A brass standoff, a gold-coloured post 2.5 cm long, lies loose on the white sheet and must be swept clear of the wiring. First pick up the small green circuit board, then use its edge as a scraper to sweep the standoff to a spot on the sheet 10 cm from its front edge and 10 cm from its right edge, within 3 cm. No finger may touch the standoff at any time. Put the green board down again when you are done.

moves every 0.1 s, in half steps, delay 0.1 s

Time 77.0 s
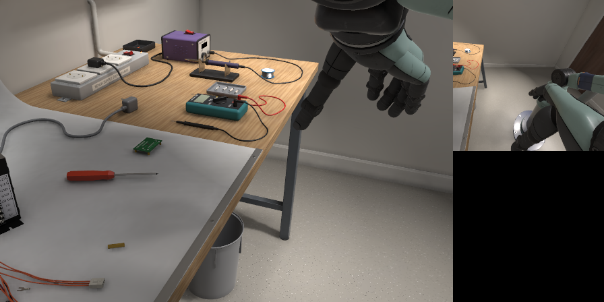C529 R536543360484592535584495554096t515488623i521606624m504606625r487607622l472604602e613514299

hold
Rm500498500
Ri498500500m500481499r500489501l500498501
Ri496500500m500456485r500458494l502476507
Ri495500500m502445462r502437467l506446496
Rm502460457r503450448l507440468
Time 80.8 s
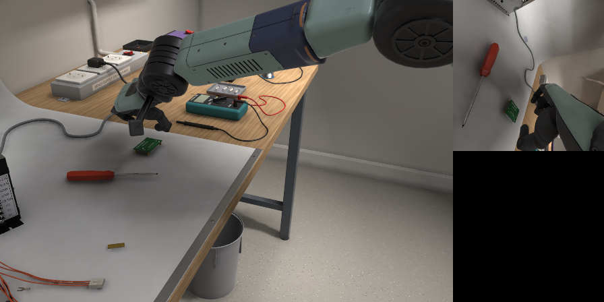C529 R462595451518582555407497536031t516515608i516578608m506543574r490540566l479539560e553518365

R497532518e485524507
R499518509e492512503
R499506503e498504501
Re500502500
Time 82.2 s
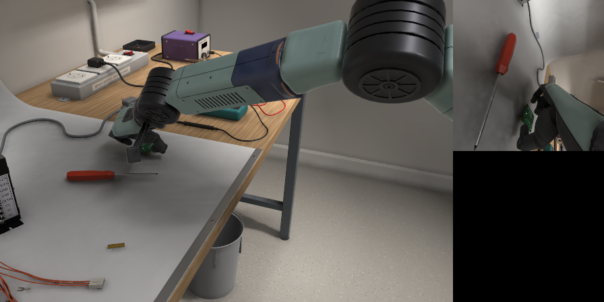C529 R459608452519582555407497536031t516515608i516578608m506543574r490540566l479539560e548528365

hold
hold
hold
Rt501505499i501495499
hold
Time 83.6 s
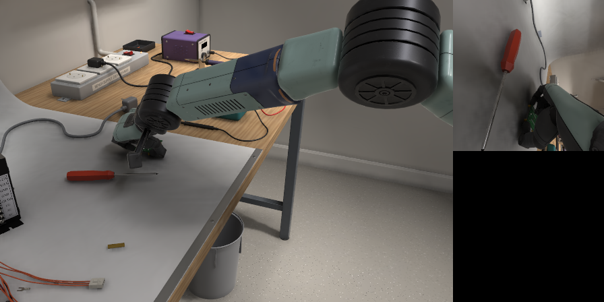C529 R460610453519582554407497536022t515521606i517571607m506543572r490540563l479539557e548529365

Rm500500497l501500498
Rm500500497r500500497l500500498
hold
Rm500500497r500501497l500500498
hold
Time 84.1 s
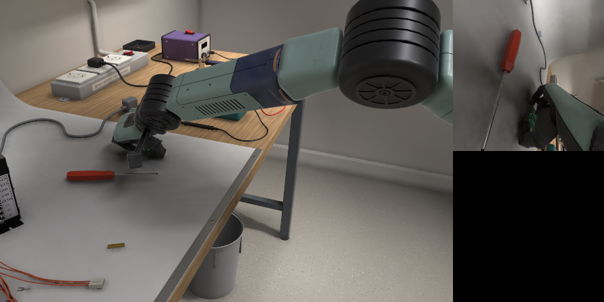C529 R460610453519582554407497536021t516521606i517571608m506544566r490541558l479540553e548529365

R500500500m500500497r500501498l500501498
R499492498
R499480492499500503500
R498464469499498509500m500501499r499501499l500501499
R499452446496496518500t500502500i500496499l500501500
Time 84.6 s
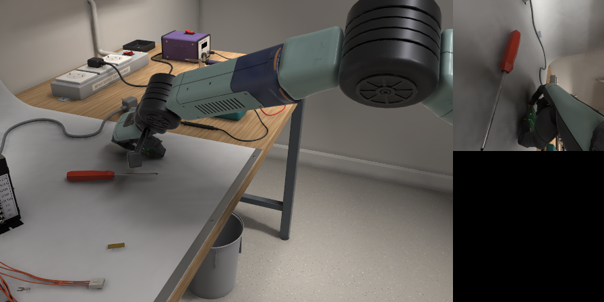C529 R460608452518582554407497536021t516521606i517571608m506544564r490541557l478541552e549527364

R501450420491490535500t500501500i500497499m500501501r500501501l500500501
R504450406485486551500m500500503r500500502l501499502
R507456394478484562500r500500503l501499502
R510460391472484566500m500499502
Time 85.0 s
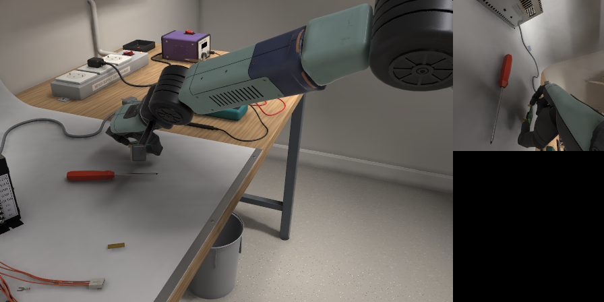C529 R459600439497587550407479531022t516521607i517572608m506544565r490542558l479540553e557516354

R511468389464484563500
R510472385458486558500t500502499i501496499m500500501e552432510
R509478381451486550500t500503499i501495499e542444518
R508484377444484540500i501495498m500501499r500500499l500501499e535456518
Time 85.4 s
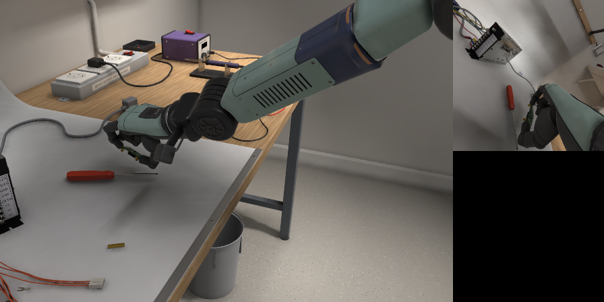C529 R459594419461587530417453531022t516521607i517572608m506544567r490542560l479540554e566504354

R505484382435482528500e530462520
R503482387432482516500m500500498r500500498e524470515
R499482403432482506500t500504498m500500498r500501498l500500499e518480511
R496484419438482497500t500505498i501494498m500500498e510486511
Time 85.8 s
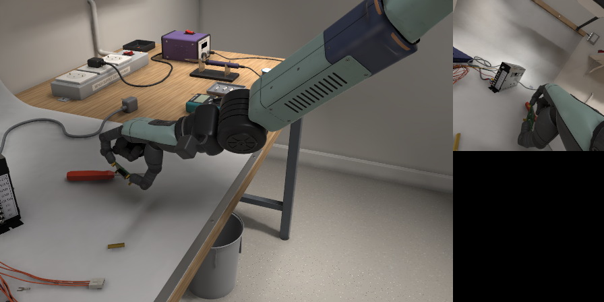C529 R459591398446584494422452540022t516521607i517571607m506544565r490542558l478541553e571498356

R498490444451486493500r500501498l500501499e504494511
R498494463466490492500m500500499l500501499e501496510
R500498481481494494500t499503499i500495499e500498506
R499500492491498497500t499502499i500496499
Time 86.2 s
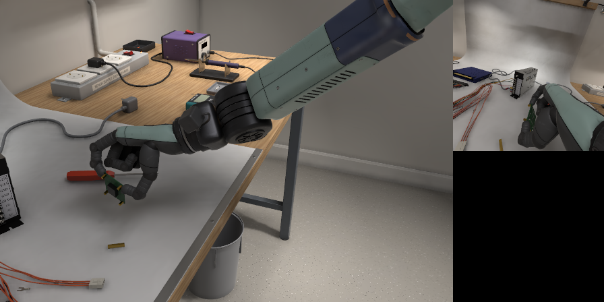C529 R459590387450580468417466545022t516521606i517571607m506545564r490543556l478542551e571497357

R499500498t499501499i500497499m500500502r500499502l501499501
Rm500500503r500499503l501499502
Rr500499503l501499502
Rt500501500i501496499m500499502l501499502
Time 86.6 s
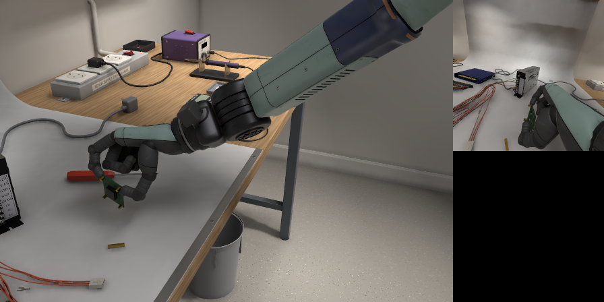C529 R459590386451580466417468546022t516521606i517572608m506545566r490542558l478541553e571497357

R500500494
R499500484496498499500e501502491
R497498467487496498500e500502494
R496498455471492495500e496504499
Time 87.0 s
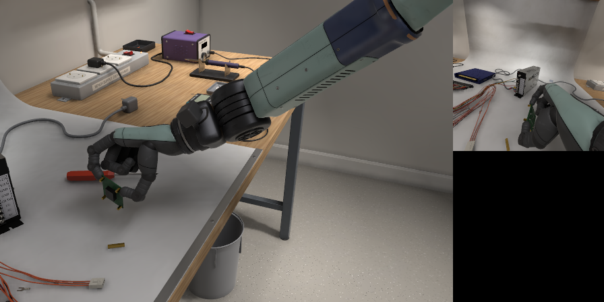C529 R459589385451580464417469546022t516521607i517572608m506544567r490542560l479540554e571498356

R494500445458488493500e489510506
R493504441447484492500e477520508
R493510441442482492500e468532504
R494518443442482492500e458546495
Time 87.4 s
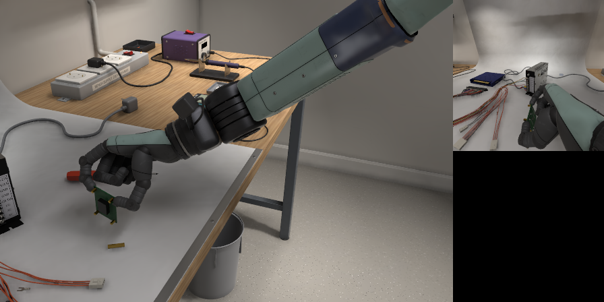C529 R458589375457570443413483546022t516521607i517572608m506544567r490542560l479540554e568500357

R494528451449484494500e455556485
R498540463463490496500e457560478
R500542481476494497500e464556474
R506538500e472552472
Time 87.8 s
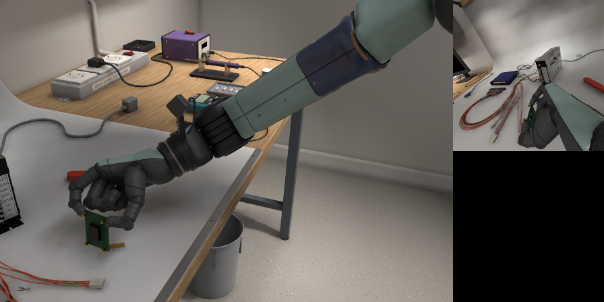C529 R458594366465553423409498541022t516521607i517572608m506544567r490542560l479540554e561510354

R509530520e476546472
R512522530e480542473
R513514534e484538476
R514508535e486536477
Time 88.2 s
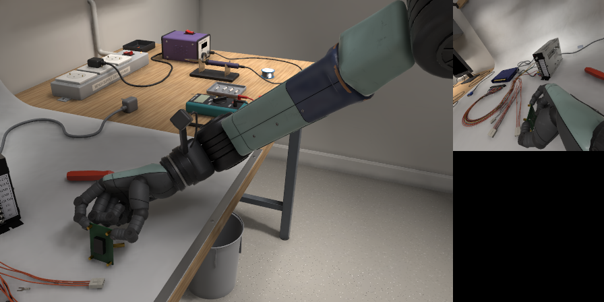C529 R459598369465550421408500540022t516521607i517572608m506544567r490542560l479540554e558517349

R517506539t499502499i500495499e487536479
R517502539t499503499m500501499r500500499l500500499e485538480
R519500544t499501499i500496499e486532490
R519498551r499500500e485522507
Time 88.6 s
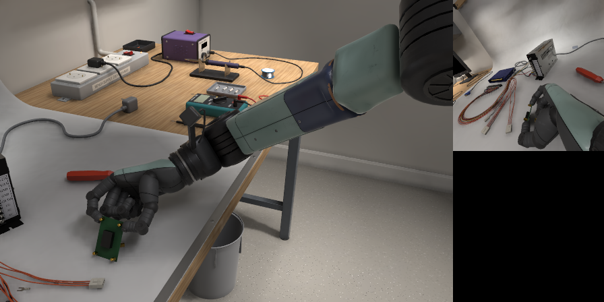C529 R462599375465550421408500540022t516521606i517572608m506544567r490542559l479540554e555523346

R522500560m500500501r500500501l500500501
R526500565
R527500567
R527500569
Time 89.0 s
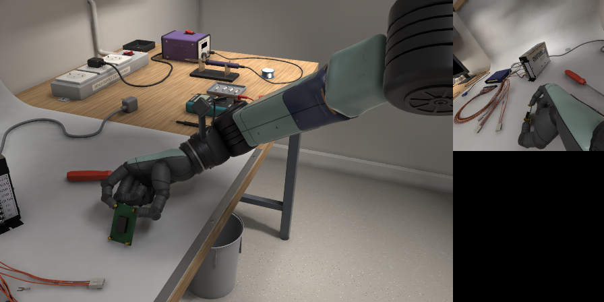C529 R466599385465550421408500540022t516521606i517572608m506544567r490542560l478540554e553524351

R527500569
R528500571
R528500571
R529500568
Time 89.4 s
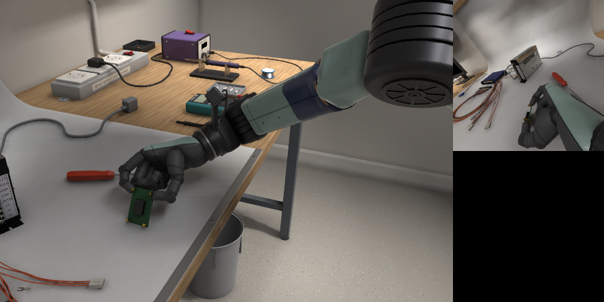C529 R470599397465550421408500540022t516521606i517572608m506544567r490542560l478540554e551525358

R527500569
R527500569
R527500569
R527500569
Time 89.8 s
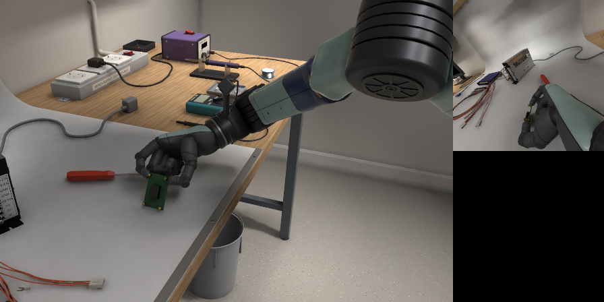C529 R475599409465551421408500540022t516521606i517572608m506544567r490542560l478540554e549527365

R528500571
R528500571
R530500570
R529500568
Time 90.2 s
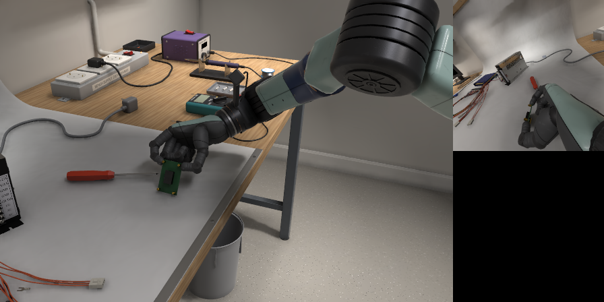C529 R480599420465550421408500540022t516521606i517572608m506544567r490542560l478540554e547528374

R527500569
R527500569
R526500565e503506558
R524500559e506500557
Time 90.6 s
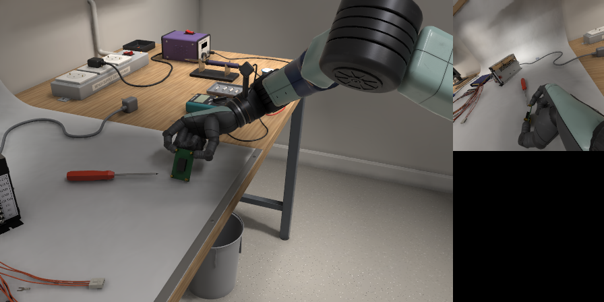C529 R484599432465551421408500540022t516521606i517572608m506544567r490542560l478540554e547530383

R520500548e506500549
R515500537
R510500524
R504500513
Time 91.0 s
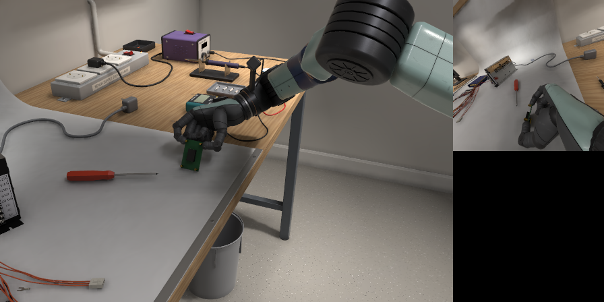C529 R488599440466550421408500540022t516521606i517572608m506544567r490542560l478540554e548531390

hold
hold
R500500500
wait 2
R504500505
R506500513
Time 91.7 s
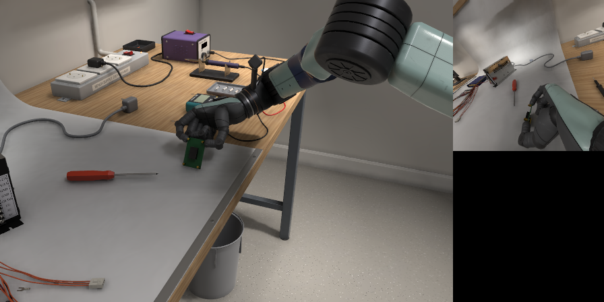C529 R488599441465550421408500540022t516521606i517572608m506544567r490542560l478540554e548531390

R508500516
R508500516
R506500511
hold
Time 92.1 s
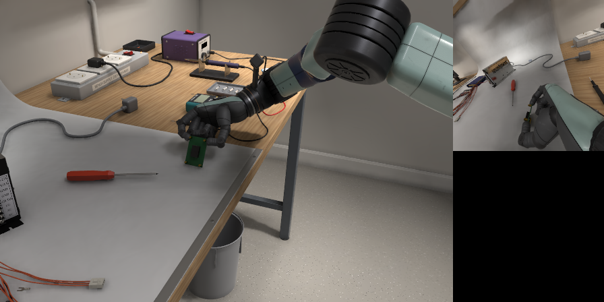C529 R489599443465550421408500540022t516521606i517572608m506544567r490542560l478540554e548531392

hold
hold
R496500489
R491496478
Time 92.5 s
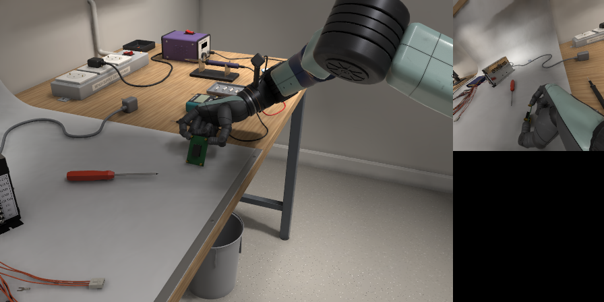C529 R489599444465550421408500540022t516521606i517572608m506544567r490542560l478540554e548531392

R486488465
R485478461503500501500
R486464465520508508500
R489456472537516517500
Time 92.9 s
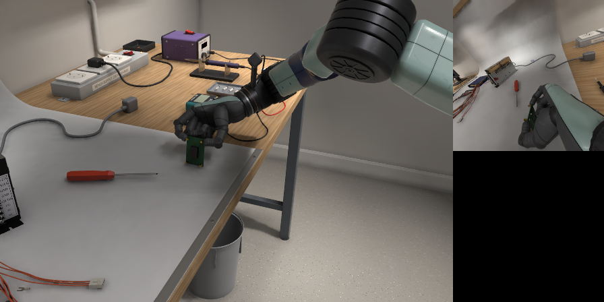C529 R487596438464552423409498541022t515521606i517572608m506544567r490542560l478540554e548528386

R489458478556524522500
R487470485565526523500
R482480491570528521500
R477488495573526518500t500502500i501495498
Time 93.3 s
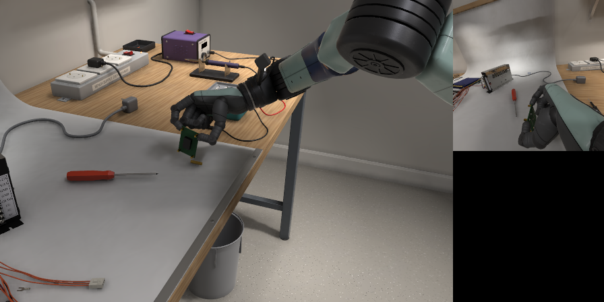C529 R484591436447569450417471548022t515521606i517572608m506544567r490542560l478540554e551522368

R470494499574526513500t500503500m500500499r500500499l500500499
R463502504575524504500i501494498m500500498r500501498l500501498
R455504511576524494500t500504499m500500497r500501497
R448508515575522484500t500505498i501494498m500500497l500501498e508544415
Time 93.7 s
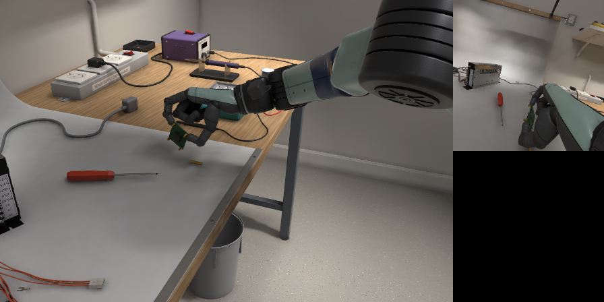C529 R478591438440579491425448541022t515521607i517571607m506544565r490542558l478541553e552528350

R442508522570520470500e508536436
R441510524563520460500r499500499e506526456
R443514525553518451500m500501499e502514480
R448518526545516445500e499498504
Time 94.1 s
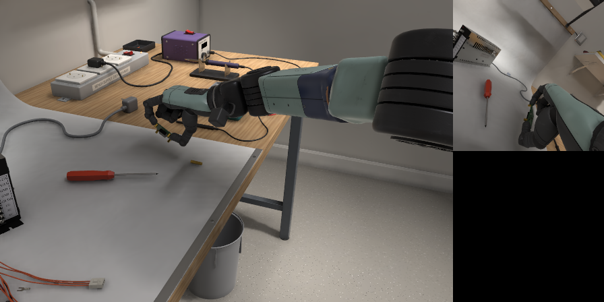C529 R469593443458586528418451530022t515521606i517571607m506545563r490543557l478541551e553533341

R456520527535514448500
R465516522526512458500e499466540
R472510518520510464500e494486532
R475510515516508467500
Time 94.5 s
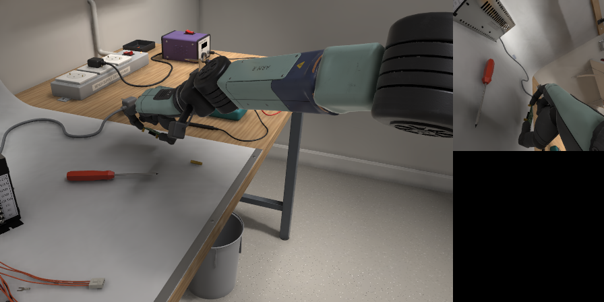C529 R464596448485588545410469530020t515523606i517569607m506545563r490542557l478541551e552529347

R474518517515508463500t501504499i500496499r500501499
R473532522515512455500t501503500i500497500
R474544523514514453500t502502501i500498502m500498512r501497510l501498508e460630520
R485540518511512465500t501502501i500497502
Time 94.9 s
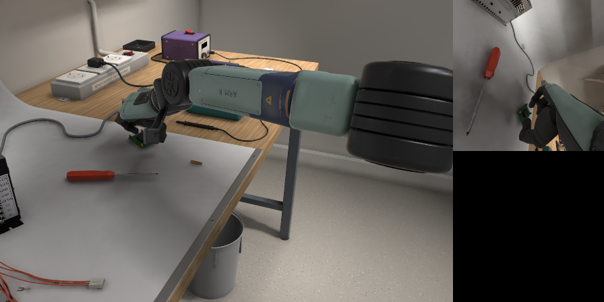C529 R460600451508585552406489533012t517528605i518564606m506544566r490542558l478541553e546546347

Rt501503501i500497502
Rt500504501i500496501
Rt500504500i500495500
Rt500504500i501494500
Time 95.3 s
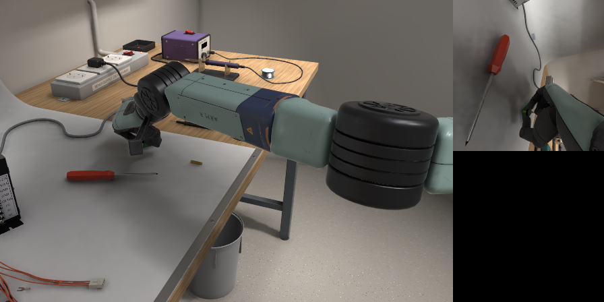C529 R460603453517582554407496535005t517531607i518560608m506543575r491540566l479539559e545552349

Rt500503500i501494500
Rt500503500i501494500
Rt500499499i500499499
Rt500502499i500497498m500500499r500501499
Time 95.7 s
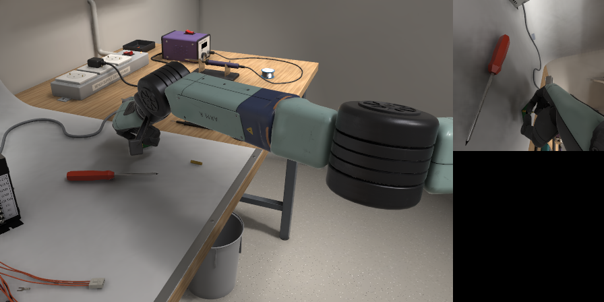C529 R460603453516582554407495535000t517535606i519553608m506543575r491540566l479539559e545552349

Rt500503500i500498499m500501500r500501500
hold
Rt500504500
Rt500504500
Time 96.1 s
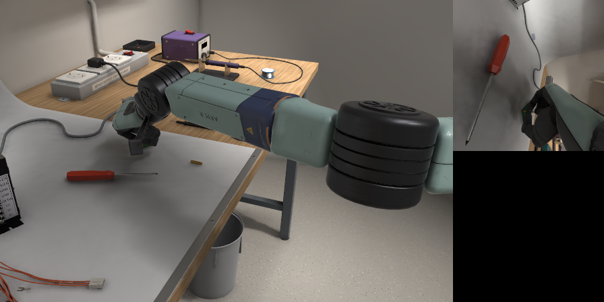C529 R460603453516582554407495535000t517538606i519552607m506544574r491541566l479539559e545552349

Rt500504500
R500498500500498500500t500494500i499509500
R501494502498492501500t499481500i498519500
R501488504496480499500t498477502i497524501m500499500
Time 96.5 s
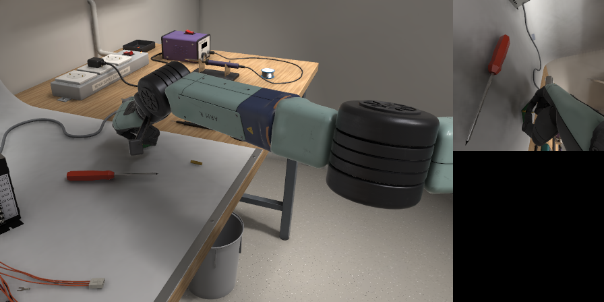C529 R460603453516582554406496534005t517532607i518561608m506544575r491541566l479539559e545551350

R504484507491462499500t498483501i498518501
R505482509487444500500
R506482511489432499500e537338606
R506480513492426501500t500499500e539364616
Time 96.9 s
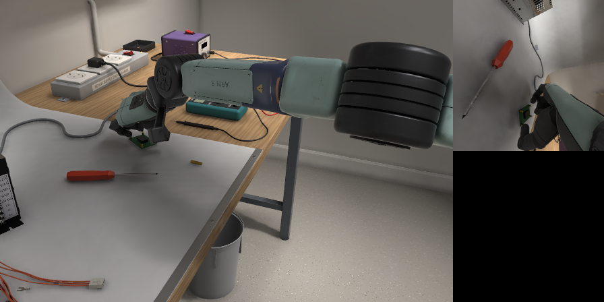C529 R460601454502586552400498508030t515516608i516579609m506543575r491541566l479539559e548531359

R504484513499422503500e525418601
R504488520501420504500e505476578
R504498520506420506500e492514564
R504506520511424507500
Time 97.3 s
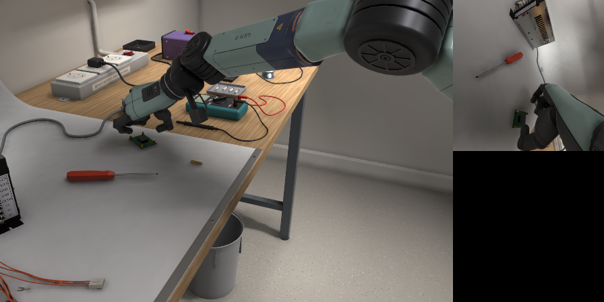C529 R460599456479585547407496464031t515516608i516579609m506543575r491541566l479539559e551522374

R504514513511438507500
R504518511509456503500
R502514506505476503500
hold
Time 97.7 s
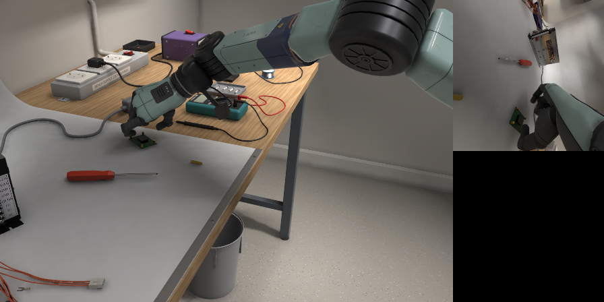C529 R460601458463582543421497438031t515516608i516579609m506543575r491541566l479539559e549525382

R500504500500496500500
hold
R500500500
hold
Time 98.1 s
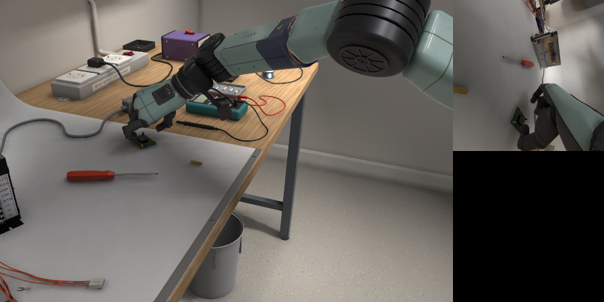C529 R460601458462582543423497437031t515516608i516579609m506543575r491541566l479539559e549525382

R499504503
R497512509
R492522515
R491530518500498500500
R492532513
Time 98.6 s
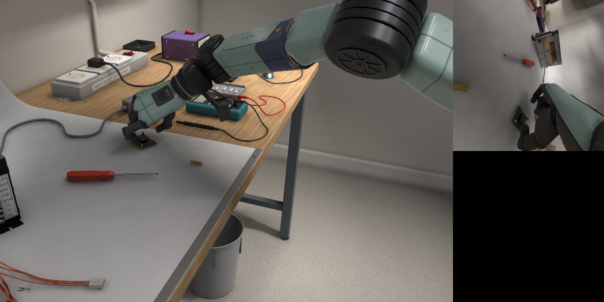C529 R459603460462582543423497437031t515516608i516579609m506543575r491541566l479539559e548528384

R494532508
R497528505
R499524503
R501516502
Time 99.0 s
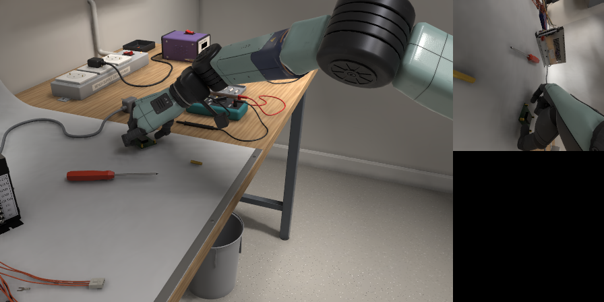C529 R458609461462582542423497436031t515515608i516579609m506543575r491541566l479539559e547531386

R500508500
Rt501499500
hold
Rt502499501
hold
Rt502502500i500496499
Rt502504499i500495499
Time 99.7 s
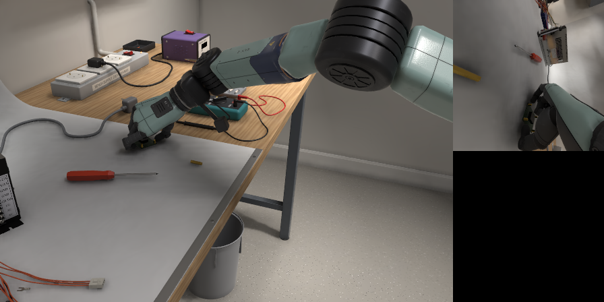C529 R458610461462582543423497436030t514516607i516579608m506543575r491541566l479539559e547531386

hold
Rt502506500i500495500
Ri501495500
Ri501495500
